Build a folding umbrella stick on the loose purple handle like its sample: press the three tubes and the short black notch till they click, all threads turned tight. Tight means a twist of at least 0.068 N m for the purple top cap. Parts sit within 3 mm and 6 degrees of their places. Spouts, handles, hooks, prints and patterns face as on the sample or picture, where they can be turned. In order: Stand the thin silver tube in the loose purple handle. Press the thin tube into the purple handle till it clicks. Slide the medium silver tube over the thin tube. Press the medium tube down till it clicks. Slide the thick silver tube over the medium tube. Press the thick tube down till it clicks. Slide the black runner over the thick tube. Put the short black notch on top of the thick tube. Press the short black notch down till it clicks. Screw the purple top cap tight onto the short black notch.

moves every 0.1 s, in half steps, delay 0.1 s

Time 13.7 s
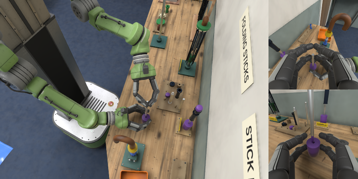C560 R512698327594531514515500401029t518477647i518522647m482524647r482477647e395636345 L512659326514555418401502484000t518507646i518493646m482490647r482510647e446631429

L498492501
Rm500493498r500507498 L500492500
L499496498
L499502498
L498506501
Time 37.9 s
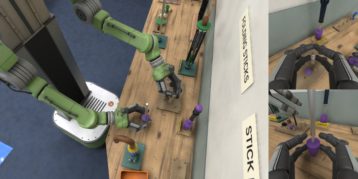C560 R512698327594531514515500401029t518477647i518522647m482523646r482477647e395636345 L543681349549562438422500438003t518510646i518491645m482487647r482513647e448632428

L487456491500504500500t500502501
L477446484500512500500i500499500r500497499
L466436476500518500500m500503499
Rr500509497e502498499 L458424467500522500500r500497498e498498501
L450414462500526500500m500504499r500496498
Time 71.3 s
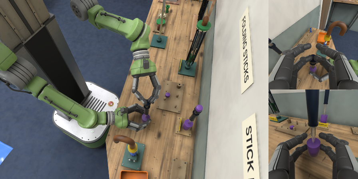C560 R512698327594531514515500401029t518477647i518522647m482524647r482478646e396635345 L512653326514552416401500484019t518518647i518483646m482487645r482513645e446630429

L499484498m500488500r500524502
L502478499m500504499
Rm500489498 L503476501502502499500m500510499r500496499
L501486506505502497500r500488499
L503490507509504496500r500487499
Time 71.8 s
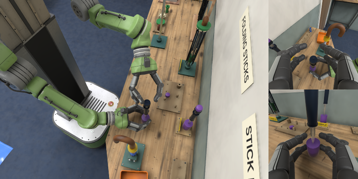C560 R512698327594531514515500401029t518477647i518522647m482523647r482477647e396635345 L512649326513555417401500485033t518524647i518476646m482473647r482535648e447629428

L508494512518508496500
L513494518526512494500
L518496523536516492500
Rm500490497 L522500527542520491500
L527506533544522490500
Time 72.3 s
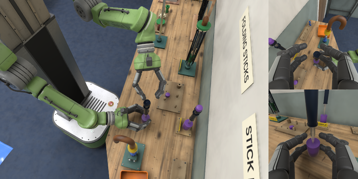C560 R512698327594531514515500401029t518477647i518522647m482523647r482477647e396635345 L516649332508574433400509499033t518525647i518476646m482475647r482525647e455625422

L530518539546522489500
L536540547547524491500
L543560552548526493500e542490468
Re500502500 L545578552539524494500e539502475
L544584550534522497500
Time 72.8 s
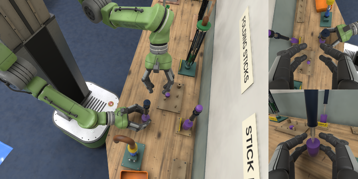C560 R512698327594531514515500401029t518477647i518522647m482522647r482477647e395635345 L526662344503594465404513525033t518525647i518476646m482475647r482525647e466621413

L541588549528520498500
L540590547526518499500
Rm500491497 L539590548524518499500
Rr500510497 L538588546523518498500
L536580543521516497500
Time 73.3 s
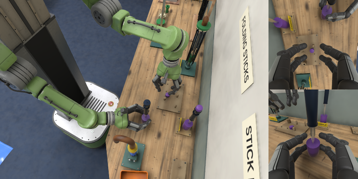C560 R512698327594531514515500401029t518477647i518522647m482523646r482477647e395635345 L537686358499599489411504544033t518525647i518476646m482475647r482525647e475622409

L530568534519514498500
L520546524513510498500
L511528514507506497500
L506514508
L501504502502500499500
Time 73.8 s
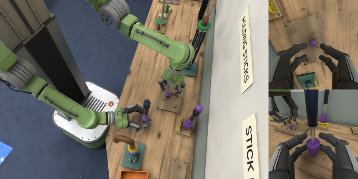C560 R512698327594531514515500401029t518477647i518522647m482523646r482477646e395635345 L543697364500600499415500552033t518525647i518476646m482475647r482525647e480622407

Rr500510498 L498500501
L498500501
hold
hold
R500500500500502500500t500497500i500503500m500494498r500507498 L498506501
Rt500492500i500508500m500500499r500501499 L498512501
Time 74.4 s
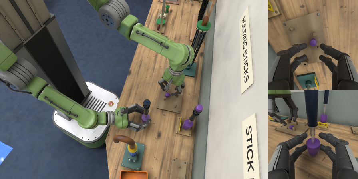C560 R512698327594531514514500401030t518477647i518523647m482523646r482477647e395635345 L543698364500600500414500552033t518525647i518476646m482475647r482525647e480622406

Rm500501499r500500499 L499522498499500498500
Rm500502499r500498499 L499528498
Rm500503499r500498499 L498524501
R498498501m500503500r500497500 L500514500
R498488501m500504501r500496500 L498508501
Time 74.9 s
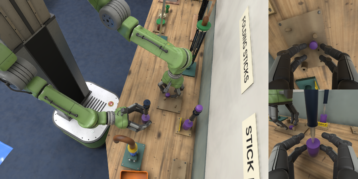C560 R512699327594531513514500401044t518470647i518530647m482526645r482474645e395635345 L543704364500600500414500552033t518525647i518476646m482475647r482525647e481622406

R498474501499498498500m500504501r500496501
R500452500499498494500m500503501r500497501
R497434499501500488500r500498501 Lr500499500
R496414500504500480500
R492406502505500473500
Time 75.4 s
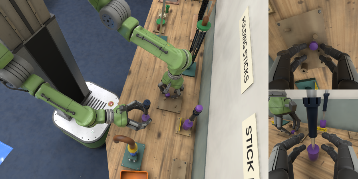C560 R511687327596526514515499401044t518470647i518530647m482530646r482470647e390633348 L543704363500600500414500552033t518525647i518476646m482475647r482525647e481622406

R494410501506500471500
R493422499505500473500
R496444500502498481500
R498466501501498488500 Lm500501499
R498484501501500493500
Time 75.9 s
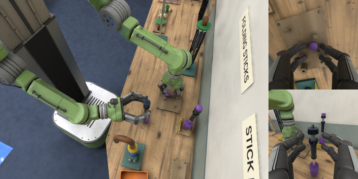C560 R510667327599505515515500401044t518470647i518530647m482530646r482470647e386633350 L543704364500600500414500552033t518525647i518476646m482475647r482524647e481622406

R498492501
hold
Lm500499501
hold
Lr500500499
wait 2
Lr500500501
R496500502 Lr500500501
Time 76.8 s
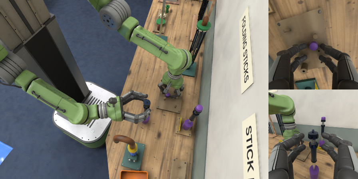C560 R510666327599504515515500401044t518470647i518530647m482530646r482470647e386633350 L543704363500600500414501552033t518525647i518476646m482476647r482525646e481622406

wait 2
Lm500500499
hold
R500498500t500506500i500494500m500495500r500506500 Lt500495500i500504500m500505500r500495500
R497496499t500511500i500489500m500489500r500511500 L498500501500502500500m500507500
Rt500512500i500488500m500488500r500512500 Lt500495500i500504500m500504500r500495500
Rt500503499i500496499m500496499r500504499 Lt500495500i500505500m500505500r500495500
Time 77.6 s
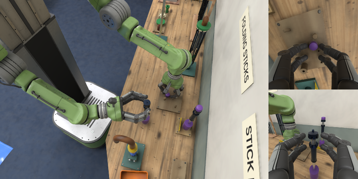C560 R510666327599504515515500401026t518479647i518522647m482521647r482479647e385633350 L543704364500600500415500552024t518520647i518479646m482481646r482521647e481622406

Rt500506498i500491497m500492497r500509497 Lt500495500m500504500r500495500
Rt500509497i500486495m500489496r500512496 Lt500499500i500501500m500501500r500498500
Ri500487496m500489497 Lt500496498i500505498m500503498r500496498
Rr500508497 Lt500493497i500510496m500508497r500492497
Rt500506498i500492497m500497499r500503499 L498494501t500490496i500513495m500511496r500489496
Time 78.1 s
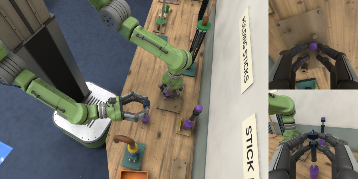C560 R510666327599504515515500401023t518481646i518520646m482516645r482485645e385633350 L543704364500600500415500553020t518517646i518482646m482486645r482514645e481622406

R498500501i500492498 L498482501
L496468497500496500500t500490497i500514496r500494498
R498500501m500497499 L490458494500492500500r500497499
L482446486500486500500t500491497
L471434476500478500500
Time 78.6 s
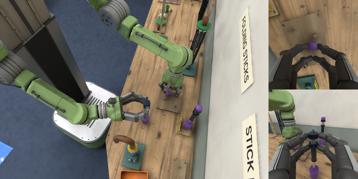C560 R510666327599504515515500401023t518481646i518520646m482517645r482484645e385633350 L541696362500600500412501547018t518516646i518482646m482493643r482507643e478622407

L463422469500470500500
L458414465500464500500
L455410462501462502500e484480485
L454408460501462502500e490480483
Re502498499 L454408460501460502500e490470480
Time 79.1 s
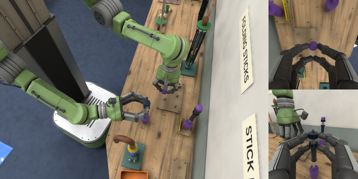C560 R510666327599504515515500401023t518481646i518520646m482517645r482484645e386633350 L531676354501600500402501522018t518516646i518482647m482493643r482507643e473618405

L454410460501458502500
L452412456501454502500
L449414454501448502500
R498500501 L451424453501440502500
L454444456501436502500
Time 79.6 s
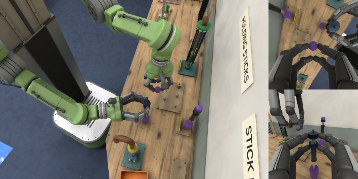C560 R510666327599504515515500401023t518481646i518520646m482517645r482484645e386633350 L518651341501600500404501474018t518516646i518482646m482493643r482507643e470606399

L464466462498438501500
L473484471498448501500
L477496476500452500500
L478498473500448500500
Ri500490497m500495499r500505498e500502500 L480500476500452500500e495474489
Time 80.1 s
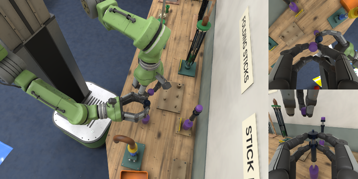C560 R510666327599504515515500401023t519481646i518520646m482517645r482484645e386633350 L510647332500600501429501430018t518516646i518483646m482493643r482507643e468599395

Rt500507497i500488496m500494498r500507497e500504500 L486502485498466501500e496476495
Rt500508497i500487496m500492498r500508497 L491508491498480501500
L496510495499490498500
Rm500493498r500507498 L497512499499494498500
L496514502
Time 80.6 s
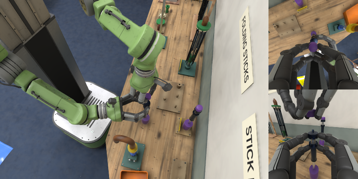C560 R510666327599504515515500401023t519481646i518519646m482515645r482485645e385633350 L508649329501600501443501418018t518516646i518483646m482493643r482507643e467597394

L499510503
hold
L498502501
L498500501
hold
